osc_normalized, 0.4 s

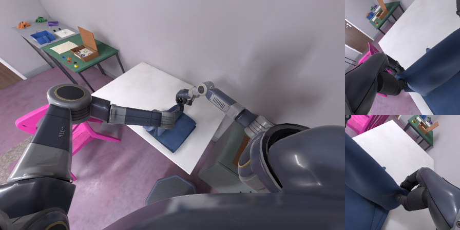R 573 -204 972, 6 3 -100, 77 63 7, 2, tips 19 42 123, 20 61 126, 4 58 125, -13 53 121, -28 55 109. L 465 -23 985, 6 3 -100, -92 -38 -7, 1, tips 17 -44 122, 20 -61 126, 4 -60 125, -13 -54 122, -28 -56 109. Base. Head -15 56. Camera 104 -20 1581, 54 -14 -83, -26 -97 0

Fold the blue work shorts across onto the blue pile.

[0.145, 0.114, 0.074, -0.020, 0.049, -0.138, 1.00, 0.000, 0.000, 0.000, 0.000, 0.000, 0.000, 0.000, 0.000, 0.000, 0.000, 0.000, 0.000, 0.000, 0.000, 0.000, 0.253, 0.173, 0.039, -0.025, 0.045, -0.143, 0.99, 0.000, 0.000, 0.000, 0.000, 0.000, 0.000, 0.000, 0.000, 0.000, 0.000, 0.000, 0.000, 0.000, 0.000, 0.000, 0.000, 0.000, 0.000, 0.000, 0.000]
